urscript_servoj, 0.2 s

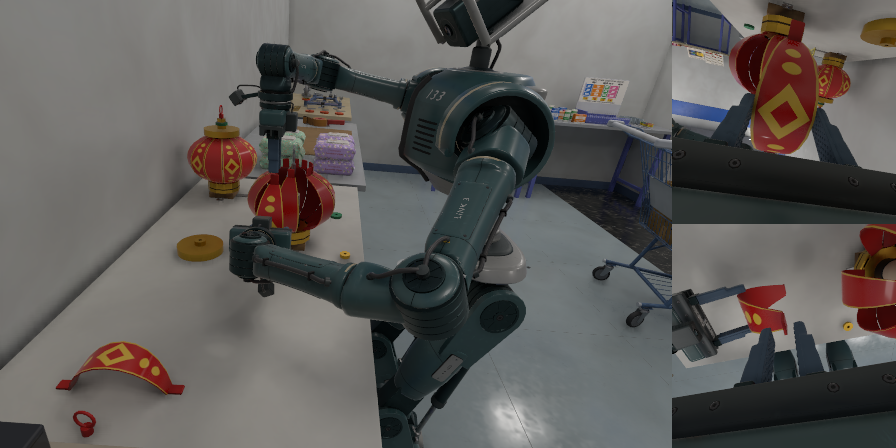R joints 99 8 -86 85 -81 96 78, 437 37 1071, 0 0 -100, -1 -100 0, 22. L joints 40 53 -58 95 139 -54 91, 437 107 945, 0 -97 -25, 100 0 0, 61. Torso joints 419. Base. Camera 322 871 1319, -3 -91 -41, -100 0 8
servoj([1.7326, 0.1358, -1.5051, 1.4833, -1.4170, 1.6684, 1.3683]) # right
rq_move(203) # right
servoj([0.7034, 0.9252, -1.0160, 1.6540, 2.4307, -0.9413, 1.5825]) # left
rq_move(114) # left
set_torso([0.419])
set_base([0.000, 0.000, 0.0000])

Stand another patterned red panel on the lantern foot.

servoj([1.7041, 0.1407, -1.5308, 1.5125, -1.4493, 1.6372, 1.3860]) # right
servoj([0.7035, 0.9258, -1.0158, 1.6546, 2.4303, -0.9412, 1.5814]) # left
rq_move(123) # left
set_base([0.000, 0.000, -0.0001])
